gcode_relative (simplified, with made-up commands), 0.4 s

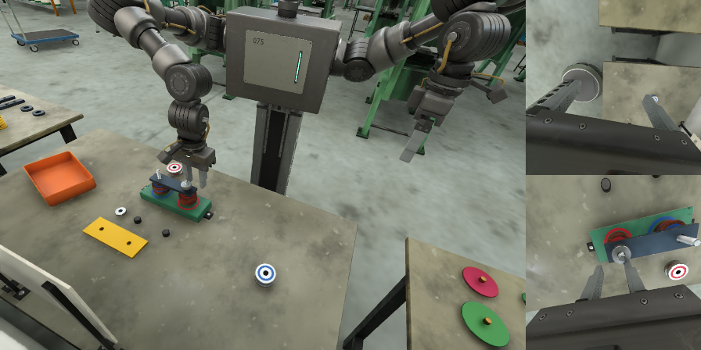R 505 -110 105, -1 0 -100, -11 -99 0, 36. L 440 389 338, 0 0 -100, 96 -28 0, 110. Base. Camera 984 184 612, -74 -16 -65, -28 95 10

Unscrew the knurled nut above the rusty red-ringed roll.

T1 G91 G1 X17.2 Y-15.9 Z-0.2 A0.0 B0.1 C-6.8 S36.2
